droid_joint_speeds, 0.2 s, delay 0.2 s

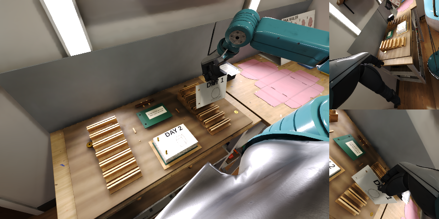R joints 109 103 -98 121 70 -78 27, 343 -511 1031, -25 -13 -96, 95 -20 -22, 0, tips 17 42 123, 22 55 125, 4 54 124. L joints 58 95 -50 124 114 -58 -36, 361 330 1055, 0 0 -100, -49 87 0, 96, tips 15 12 123, 21 -106 124, 4 -106 125. Torso joints 334. Base. Head -42 48. Camera 117 -53 1389, 50 -45 -74, -67 -74 0

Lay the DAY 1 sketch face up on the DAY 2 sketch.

[-0.30, -1.04, -0.06, -0.45, 0.63, -0.44, 0.52, 1.00, 0.000, 0.000, 0.000, 0.000, 0.000, 0.000, 0.000, 0.000, 0.000, 0.00, 0.00, 0.00, 0.00, 0.00, 0.00, 0.00, 0.00, 0.000, 0.000, 0.000, 0.000, 0.000, 0.000, 0.000, 0.000, 0.000, 0.000, 0.000, 0.000, 0.00, 0.00, 0.00]
